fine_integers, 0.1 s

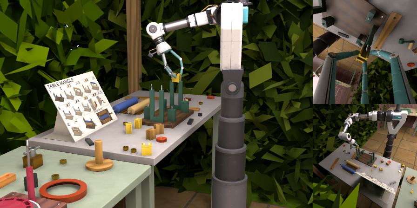R 312 -486 215, -47 12 -88, -26 -97 0, 33, tips 0 -25 199, 19 10 199, -19 11 199. Base. Camera 6 1903 634, 17 -96 -24, -98 -17 -1
31204,-48609,21537,-29596,3912,7606,3280,0,-2523,19921,1887,1014,19891,-1890,1078,19911,0,0,0

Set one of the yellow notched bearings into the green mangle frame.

31331,-48594,19739,-29408,3875,8101,1765,0,-1356,19615,1407,246,19697,-1289,178,19668,14,-1,1
